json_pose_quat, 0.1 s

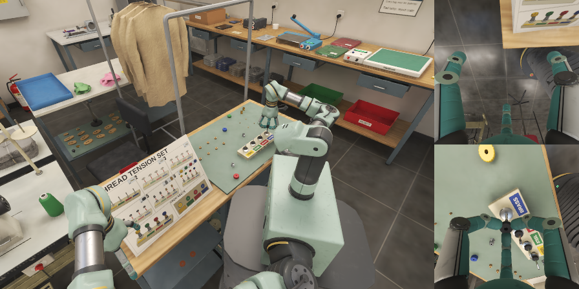R 121 -641 891, 0 0 -100, 5 100 0, 17, tips 0 -17 132, 14 8 132, -14 8 132. L 505 214 1006, 0 0 -100, -9 -100 0, 142, tips 0 82 147, 71 -41 147, -71 -41 147. Base. Camera 149 420 1664, 19 -73 -66, -97 -23 -3
{"right": {"position": [0.121, -0.641, 0.891], "rotation": [0.000, -0.025, -1.000, 0.000], "gripper": 0.017, "thumb": [0.000, -0.017, 0.132], "index": [0.014, 0.008, 0.132], "middle": [-0.014, 0.008, 0.132]}, "left": {"position": [0.505, 0.214, 1.006], "rotation": [0.000, -0.999, 0.046, 0.001], "gripper": 0.142, "thumb": [0.000, 0.082, 0.147], "index": [0.071, -0.041, 0.147], "middle": [-0.071, -0.041, 0.147]}, "base": [0.000, 0.000, 0.000]}

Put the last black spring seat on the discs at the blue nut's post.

{"right": {"position": [0.122, -0.641, 0.889], "gripper": 0.002, "thumb": [0.000, -0.014, 0.130], "index": [0.010, 0.006, 0.130], "middle": [-0.009, 0.006, 0.129]}}
